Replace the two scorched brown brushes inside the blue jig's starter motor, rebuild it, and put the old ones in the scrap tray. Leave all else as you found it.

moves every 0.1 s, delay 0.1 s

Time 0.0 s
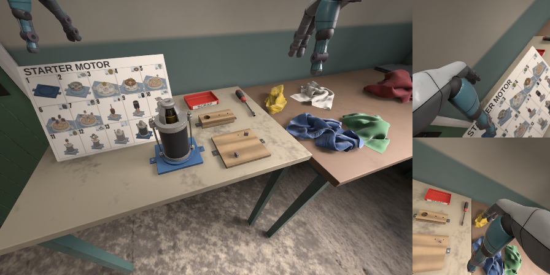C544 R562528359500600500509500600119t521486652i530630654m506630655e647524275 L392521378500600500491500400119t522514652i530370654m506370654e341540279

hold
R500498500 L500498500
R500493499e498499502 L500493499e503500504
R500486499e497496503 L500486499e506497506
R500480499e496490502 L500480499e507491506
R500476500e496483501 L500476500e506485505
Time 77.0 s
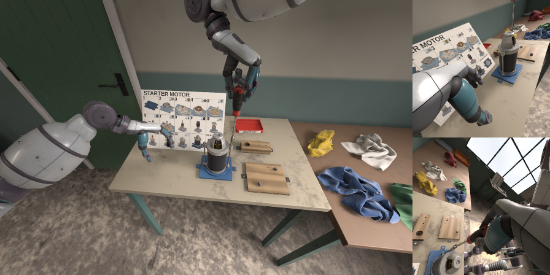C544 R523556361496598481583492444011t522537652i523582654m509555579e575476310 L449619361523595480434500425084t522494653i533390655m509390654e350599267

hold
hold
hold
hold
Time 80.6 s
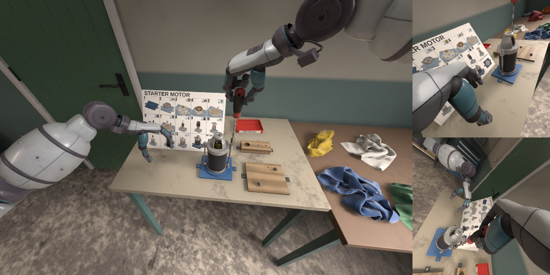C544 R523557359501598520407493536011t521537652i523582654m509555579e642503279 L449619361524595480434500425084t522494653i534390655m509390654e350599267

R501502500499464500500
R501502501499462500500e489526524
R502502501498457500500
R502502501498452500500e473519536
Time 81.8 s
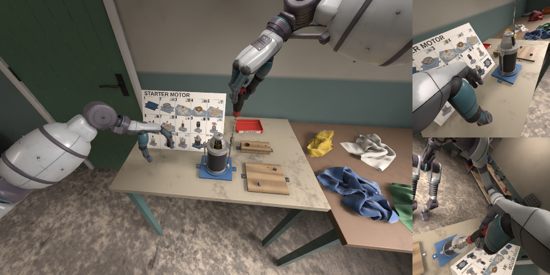C544 R524554358484598513415493447011t521537652i524582654m509555579e633520296 L449620361524595480434500425084t522494653i534390655m509390654e350599267

hold
hold
hold
hold
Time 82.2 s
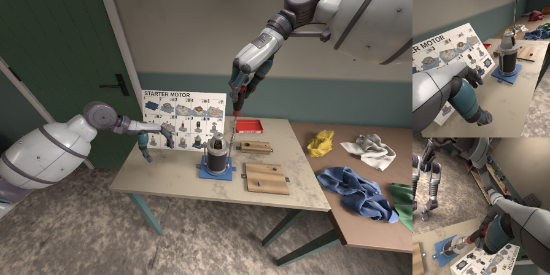C544 R524554358484598512415493447011t521537652i524582654m509555579e633519296 L449619361524595480434500425084t522494653i534390655m509390654e350599268

R500498500500505500500
R500495500500512500500e507492491
R499490499500522500500e514487482
R498487499500531500500e517480475
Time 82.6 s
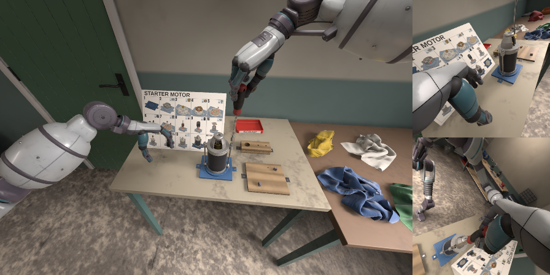C544 R524552358486598514410493457011t521537652i524582654m509555579e634518294 L449619361524595480434500425084t522494653i534390655m509390654e350598267

R496484499501538500500e517475472
R495484499501541500500e513469472
R492484500501540501500e508466475
R491486501501538501500e500461480
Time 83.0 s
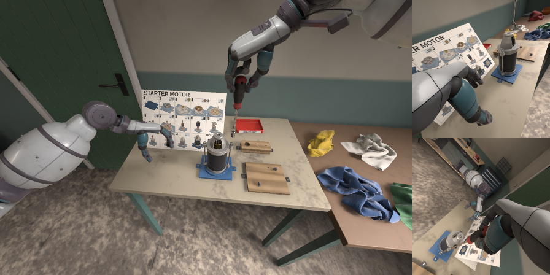C544 R522546359497598518401494515011t521537652i524582654m509555579e640504282 L449619361524595480434500425084t522494653i533390655m509390654e350599268

R490489501501536501500
R488491502502535500500
R487493502502535500500
R486494503501536500500e477469506
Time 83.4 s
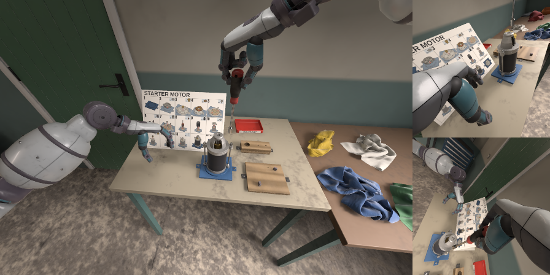C544 R519543359505598518417494555011t521537652i524582654m509555579e638493278 L449619361524595480434500425084t522494653i534390655m509390654e350599267

R485495503501538500500e475488521
R483497504501540499500e470505537
R482499505501544499500t507541482i507459481e459503544
R480499506501548499500e443485541
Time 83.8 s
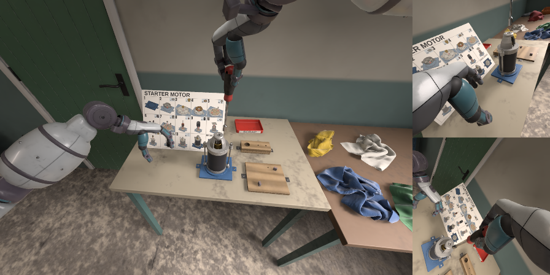C544 R513542360514598511465494593011t521537652i524582654m509555579e623487290 L449619361523595480434500425084t522494653i533390655m509390654e350599268

R478497505502550499500e429468534
R477498504501551498500e423467530
R478498504501551498500e419467524
R480502505501551498500e419473520
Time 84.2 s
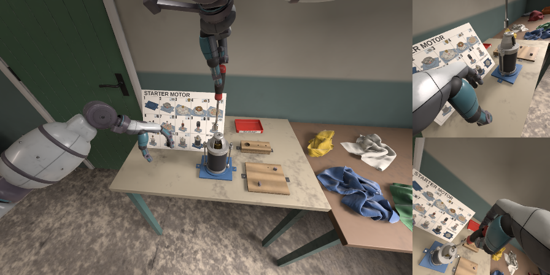C544 R505541362518598499534495594011t522537652i525582655m509555579e596475303 L449619361523595480434500425084t522494653i534390655m509390654e351599268

R482503506501551498500e424485519
R484507505500551498500e429495518
R486510504500551499500e433494512
R489512503500551499500e437491505
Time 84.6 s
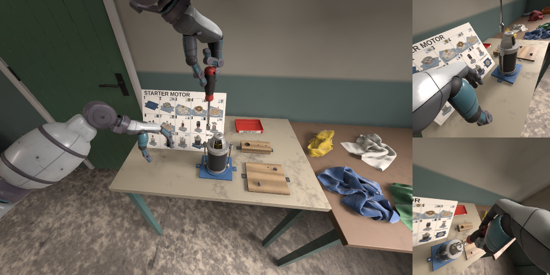C544 R499543363514598489583494556011t522537652i525582655m509555579e574471308 L449619361523595480434500425084t522494653i534390655m509390654e350599267

R492513502500551499500e447497505
R496516501500551499500e460509510
R498516501500548499500e475512509
R501517501499543500500e485514510
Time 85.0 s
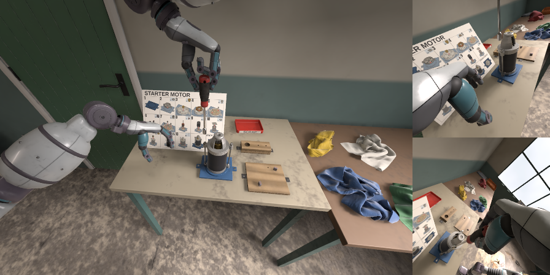C544 R496550364504598482599494487011t522537652i525582655m509555579e554471311 L449619361524595480434500425084t522494653i534390655m509390654e351599268

R502513501499534500500e494511507
R501509499499524500500t508541482
R500505498500514500500
R500501499500506500500
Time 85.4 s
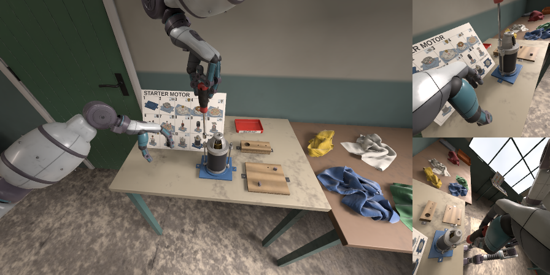C544 R495555364496598481583493445011t523537653i525582655m509555579e550475314 L449619361524595480434500425084t522494653i534390655m509390654e350599267

hold
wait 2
R500500500
hold
hold
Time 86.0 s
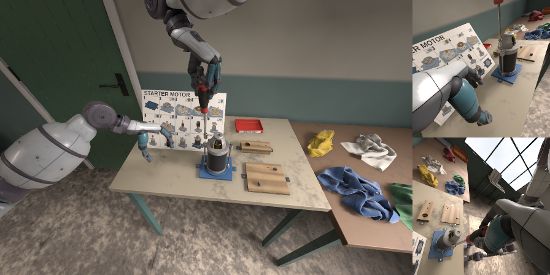C544 R495555364495598481583493444011t524537653i525582655m509555579e550476314 L449619361524595480434500425084t522494653i534390655m509390654e350599267

R502506499498500502500
R503513498497500504500
R503515498
R501511499499496502500
R499506500500476501500e497496498
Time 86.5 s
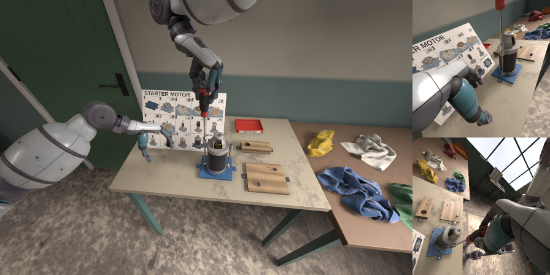C544 R496558363492597479583495445011t524537653i525582654m509555579e553478315 L449619361524595480434500425084t522494653i533390655m509390654e350599267

R498506500500453500500e497490494
R497505499500440499500t503541482e503484490
R498505499501437499500e514482487
R500505499501437500500e526481485
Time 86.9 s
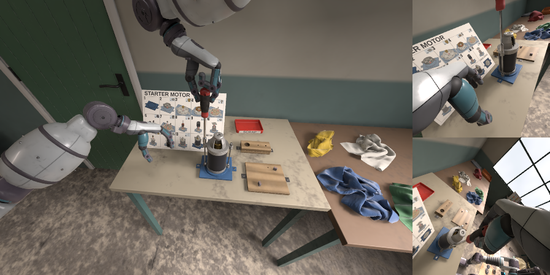C544 R496559364503597477600495494011t523537652i524582654m509555579e553474313 L449619361524595480434500425084t522494653i533390655m509390654e351599268

R501504498501437500500e537483484
R501503497500437500500e548487484
R501503497500437500500
R501503497500437501500e568503483
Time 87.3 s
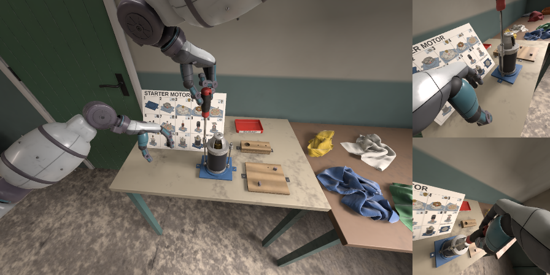C544 R496559363520597490560495580011t521537652i525582655m509555579e573467306 L449619361524595480434501425084t522494653i534390655m509390654e350599268

R502503497500437501500
R503503496500439501500e577521482
R503503497500442501500t507540483e574528483
R503503498500448502500
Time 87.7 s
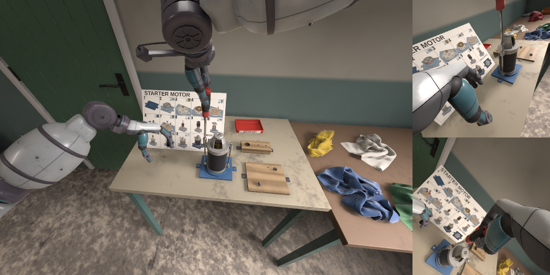C544 R496558362520597509478495598011t521537652i525582655m509555579e601473298 L449619361524595480434501424084t522494653i533390655m509390654e350599268

R503503499500455502500e550531488
R503503499499460501500
R502503499499463500500
R502503500499465501500
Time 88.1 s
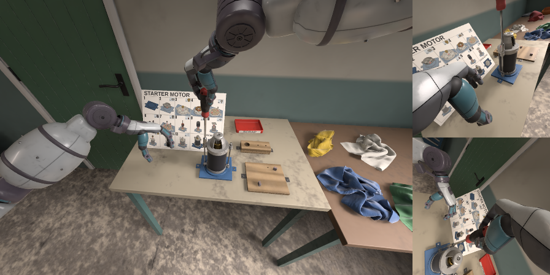C544 R497558362512598519430495571011t522537652i525582655m509555579e615482295 L449619361524595480434500424084t522494653i534390655m509390654e350599268

R502503501499467501500e523546507
R503503501499468501500
R502503501499467500500
R502503500499465500500
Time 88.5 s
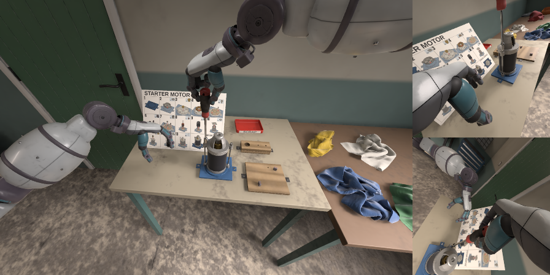C544 R497558361500598522404494527011t523537652i525582654m509555579e625502297 L449619361524595480434500425084t522494653i534390655m509390654e350599268

R501503500498464500500
R502503500498463499500t506541482
R501503501499458499500e478532526
R501502501499453499500
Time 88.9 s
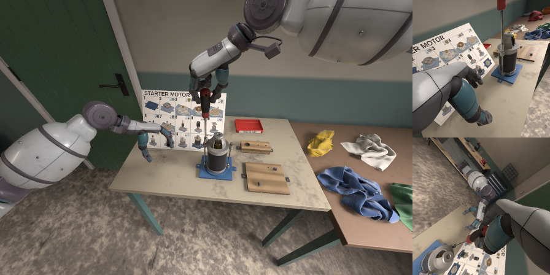C544 R498558361491598519401494484011t523537652i525582654m509555579e624515303 L449619361523595480434500425084t522494653i534390655m509390654e350599268

R500502501499462500500
R499502501499480499500
R500497500e493497504
R501490499e496491501
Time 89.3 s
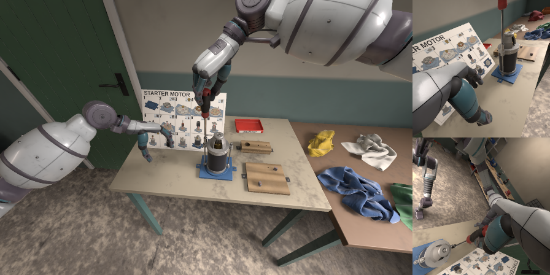C544 R498557361483598513421494439011t523537652i525582654m509555579e615523311 L449619361524595480434500425084t522494653i533390655m509390654e350598267

R500487500499512500500e508487492
R499491500500531500500e521479481
R499497500500544499500e528471473
R499498499501544500500
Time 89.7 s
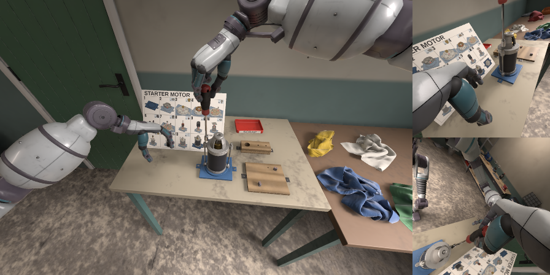C544 R498554361487598515411495455011t523537652i525582655m509555579e618518308 L449619361524595480434500425084t522494653i533390655m509390654e350599267

R498498499501540501500e516465476
R498499500501537501500
R498500501501536501500e501455480
R498500501502535501500
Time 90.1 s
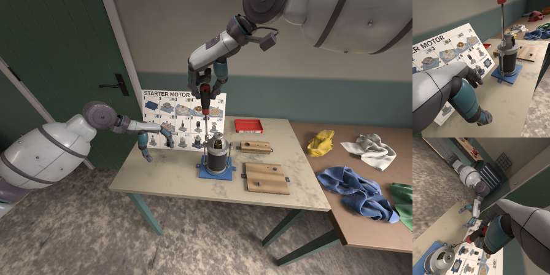C544 R497554361498598519401496511011t523537652i525582655m509555579e624504299 L449619361524595480434500425084t522494653i534390655m509390654e350599268

R498499500502534500500
R498499500501534500500e485471496
R498499501501536500500e485493508
R498501502501539500500e484514521
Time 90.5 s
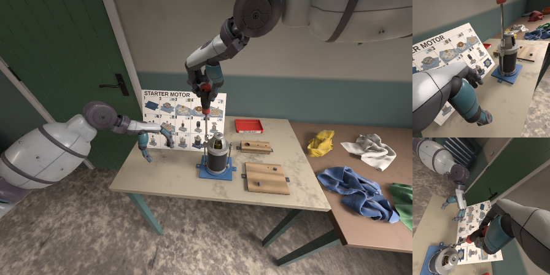C544 R497554362508598518421496561011t523537652i525582655m509555579e619488296 L449619361524595480434500425084t522494653i534390655m509390654e350599268

R498501503501541500500
R497500503501546500500t507541482
R496499502502551499500
R496499501502556498500e435472521
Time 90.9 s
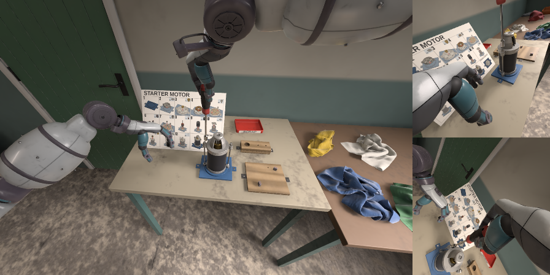C544 R497555362515598511461496592011t523537652i525582655m509555579e610488301 L449619361523595480434500425084t522494653i533390655m509390654e350599267

R497500503501560498500e428475521
R498501504500562498500e425475516
R499501503500561498500e430483514
R500501502500560498500e433487510
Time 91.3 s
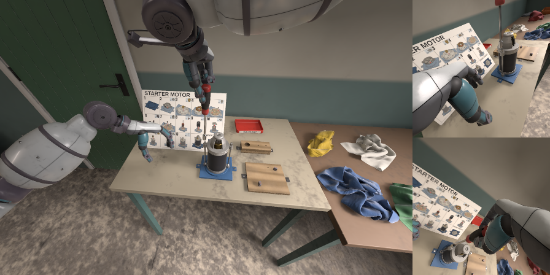C544 R497556363518598496540497591011t525537653i525582654m509555579e585479310 L449619361523595480434500425084t522494653i533390655m509390654e350599268

R501500502501561498500e440489506
R501500502500563498500
R500500501500563498500e464511511
R501502502499558499500e471507507
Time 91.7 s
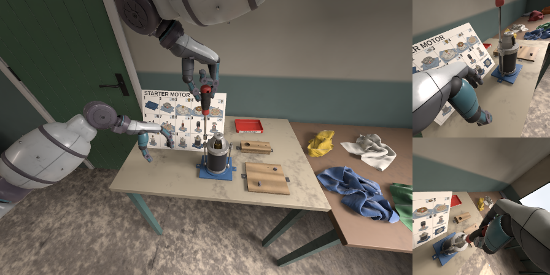C544 R496556363507598482598496518011t525537653i525582654m509555579e560478315 L449619361523595480434500425084t522494653i534390655m509390654e351599268

R501501502499549499500e480501502
R501499500500542499500
R501500498500533499500e490495497
R501500499499519500500
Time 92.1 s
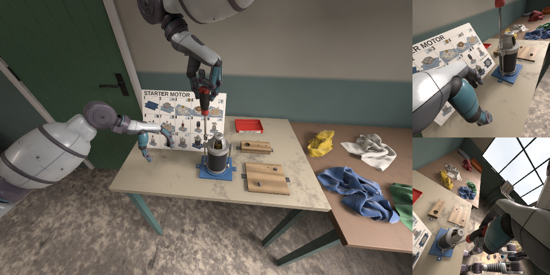C544 R496557363496598481591495458011t525537653i525582654m509555579e555478315 L449619361524595480434500425084t522494653i533390655m509390654e350599267

hold
hold
hold
hold
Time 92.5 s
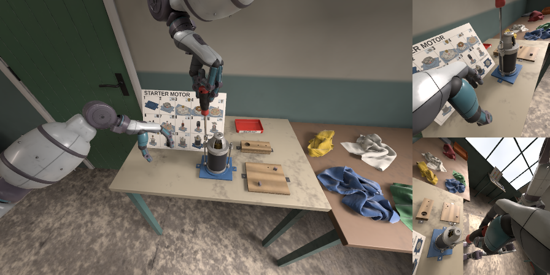C544 R496556363493598481583495444011t525537653i525582654m509555579e553476314 L449619361524595480434500425084t522494653i533390655m509390654e350599267

hold
hold
R500503500499500501500
R500506501497500502500
R501509501
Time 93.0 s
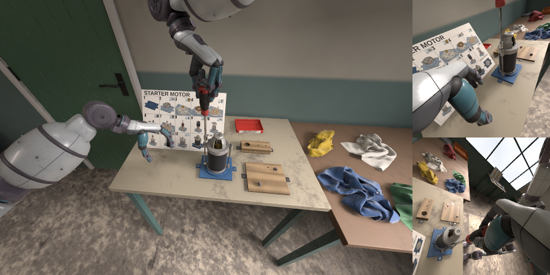C544 R496557363492598480583495444011t525537653i525582654m509555579e553477314 L449619361524595480434500425084t522494653i534390655m509390654e350599267

R501508500499496501500t503541482e499501501
R500506499500476501500e496494497
R498506499500453500500e497490494
R497505499500440499500e503486491
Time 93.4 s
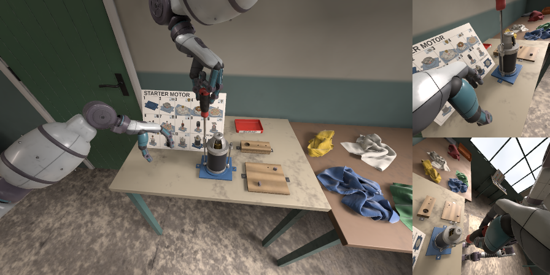C544 R496558363493597477589496454011t524537652i524582654m509555579e553477315 L449619361523595480434500425084t522494653i534390655m509390654e350599268

R498505499501437499500e513482488
R499505498501437500500e525481485
R501504497500437500500e536483484
R501504497500437500500e547488484
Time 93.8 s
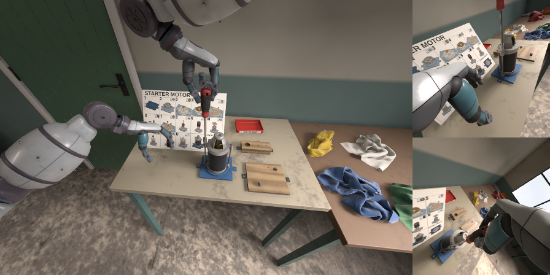C544 R496559363512597480593496537011t523537652i524582654m509555579e558470310 L449619361524595480434501425084t522494653i534390655m509390654e351599268

R501503498501437500500e557493484
R501503497501437501500
R502503497500437501500e575512483
R503503497500439501500
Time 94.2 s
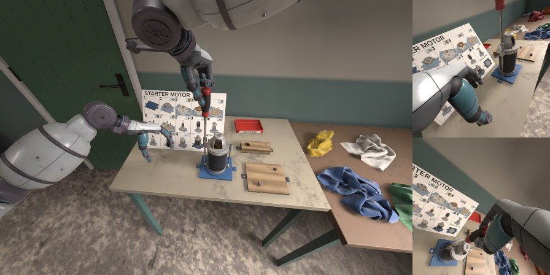C544 R496559363523597499521496598011t523537652i525582655m509555579e587469302 L449619361524595480434501424084t522494653i533390655m509390654e351599268

R503503497500441501500e573529483
R503503497500448501500
R503500498500456501500e550527486
R502500498499460501500
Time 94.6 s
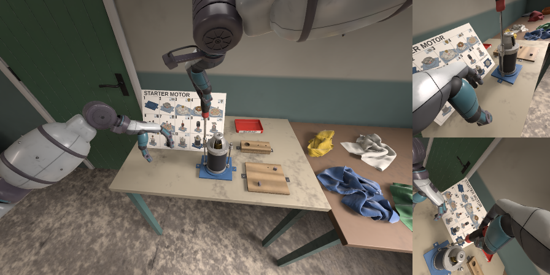C544 R497559362517597516447496584011t524537652i525582655m509555579e611480296 L449619361524595480434500424084t522494653i534390655m509390654e350599267

R501500499499462501500
R502500499499465501500e526528497
R503500499499467501500
R502500499499468501500
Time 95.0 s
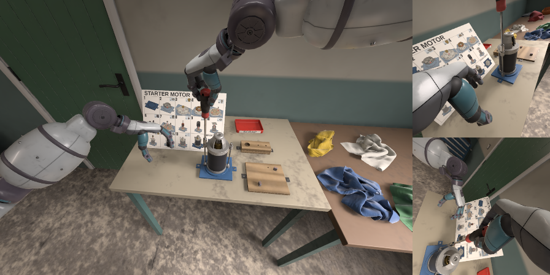C544 R497559362507597521412496548011t525537653i524582654m509555579e622491295 L449619361524595480434500425084t522494653i533390655m509390654e350599267

R501500500499467501500
R501500500499466500500
R501500499499465500500e499541517
R501500499499464500500
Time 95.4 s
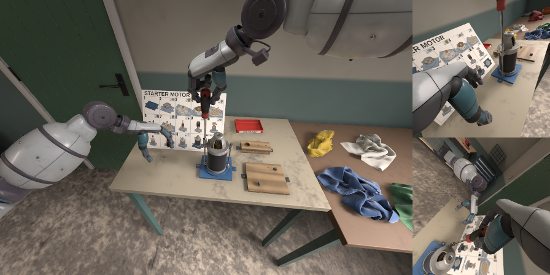C544 R497558361496597522400495504011t525537653i524582654m509555579e625508300 L449619361523595480434500425084t522494653i534390655m509390654e350599268

R501500499499459499500e483534524
R501499500499453499500e470528530
R501499500499460499500
R500500500499478499500
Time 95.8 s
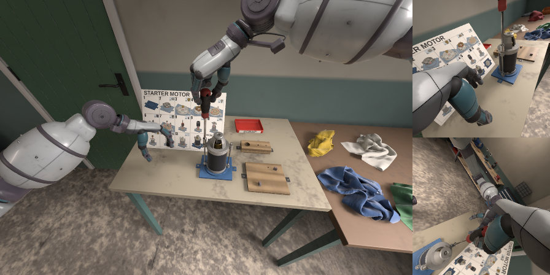C544 R498558361484597516415495448011t525537653i524582654m509555579e617520309 L449619361523595480434500425084t522494653i534390655m509390654e350598267

R500496499
R500488498
R500485499500511499500e506486493
R499491500500529499500e518476482
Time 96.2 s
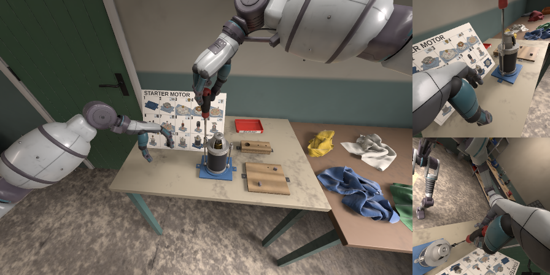C544 R498556361483598514421495439011t524537653i524582654m509555579e615520311 L449619361524595480434500425084t522494653i534390655m509390654e350599267

R499497501500543499500e526470473
R499498500500544500500e522466473
R499497499501540501500
R498499499502538501500e507458477
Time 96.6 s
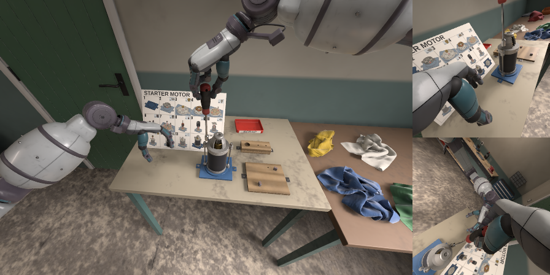C544 R497554362495598519401496490011t524537653i524582654m509555579e623505300 L449619361524595480434500425084t522494653i534390655m509390654e350599268

R498501501502536501500e500453478
R498500501502534501500
R498499500501533501500
R499499500501533500500
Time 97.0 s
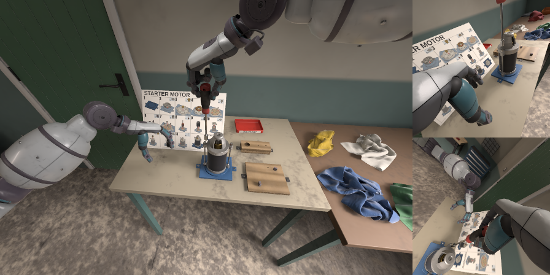C544 R497554362504598520408496539011t524537653i524582654m509555579e621487293 L449619361524595480434500425084t522494653i533390655m509390654e350599267

R498500501501535500500e484485504
R498501501501537500500e486508517
R498502502501539500500e480511523
R499500503501543499500
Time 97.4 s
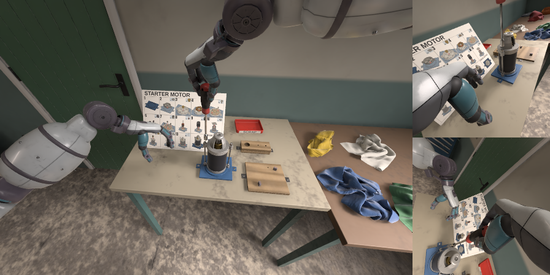C544 R497555362513598515437496578011t524537653i524582654m509555579e614486298 L449619361524595480434500425084t522494653i534390655m509390654e350599268

R497500502501549499500e449474517
R496500501502555499500
R496499502502559498500e430473518
R498500503501561498500e427480518
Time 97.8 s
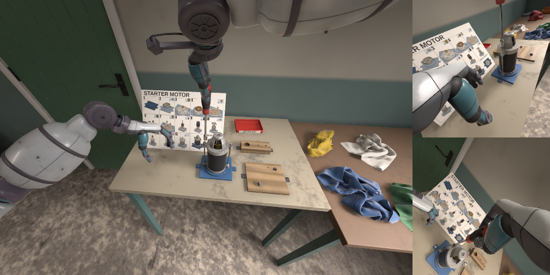C544 R497555362519598505493496600011t524537653i524582654m509555579e598478303 L449619361523595480434500425084t522494653i533390655m509390654e350599268

R499501504500562498500e428487516
R500502503500563498500e433492513
R500501502500563498500e441500513
R500500501500563498500
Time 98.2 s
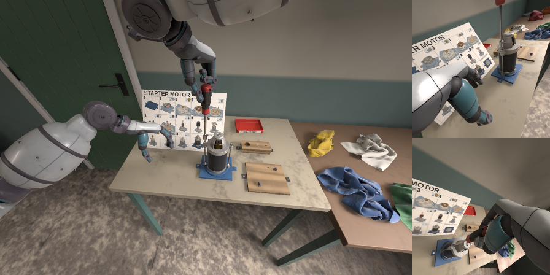C544 R497556363516598488571497570011t524537653i524582654m509555579e572473309 L449619361523595480434500425084t522494653i534390655m509390654e350599267

R501502501500563498500e466516514
R502502501500560498500e474513510
R502501501499553499500e481507506
R501501500499548499500e489504503
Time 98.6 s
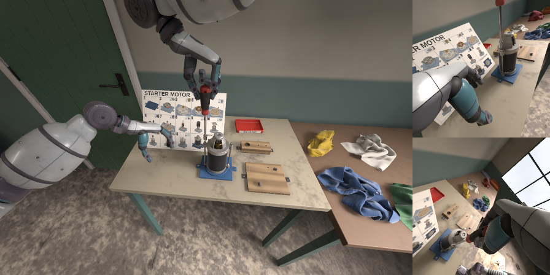C544 R496556363502598480599496491011t524537653i524582654m509555579e557477314 L449619361523595480434500425084t522494653i533390655m509390654e350599267

R501500500499536500500e491496498
R500500500499518500500
R500499500500505500500
hold
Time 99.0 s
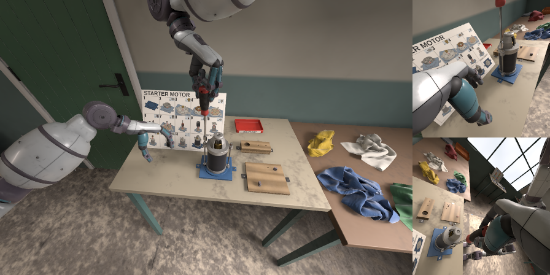C544 R496556363492598480583495444011t524537653i524582654m509555579e553477314 L449619361524595480434500425084t522494653i534390655m509390654e350599267

R500500500
hold
hold
hold
R500502500499500501500
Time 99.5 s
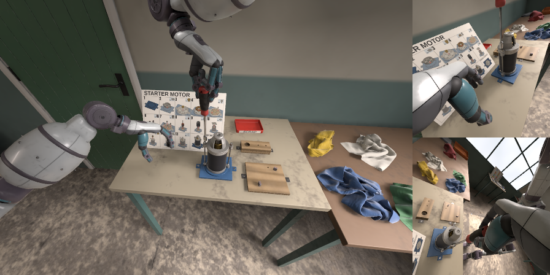C544 R496557363492598481583495444011t524537653i524582654m509555579e553477314 L449619361524595480434500425084t522494653i533390655m509390654e350599267

R500506500499500502500
R501509500
R501508500499496501500
R500507500499476500500e496497498
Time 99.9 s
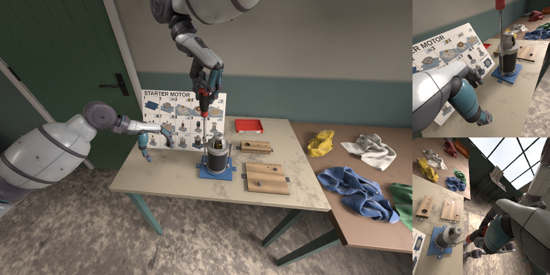C544 R496558363490597480583497444011t524537652i524582654m509555579e554478315 L449619361524595480434500425084t522494653i534390655m509390654e350599267

R499506500500453500500e496490494
R497505499501440499500e502484490
R498505498501437499500e514483488
R500505498500437499500e524482486
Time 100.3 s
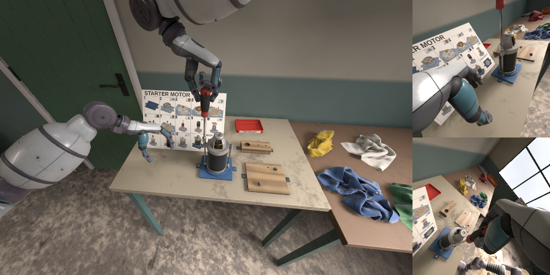C544 R496558363506598479599497516011t523537652i524582654m509555579e556472312 L449619361524595480434501425084t522494653i533390655m509390654e351599268

R502504498500437500500e536485485
R501504498501437500500e547489485
R501504498501437500500e558495484
R501504498501437500500e566503484
